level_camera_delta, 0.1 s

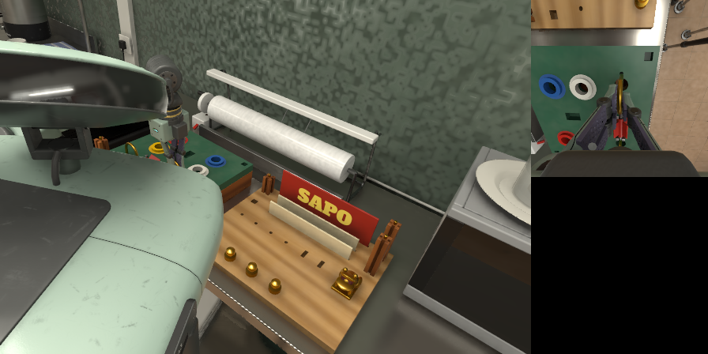R -186 539 759, 4 100 4, -61 5 -79, 6. Base. Camera 704, 6 59 80, 99 -11 0

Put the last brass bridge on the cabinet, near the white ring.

R500511500500500500494
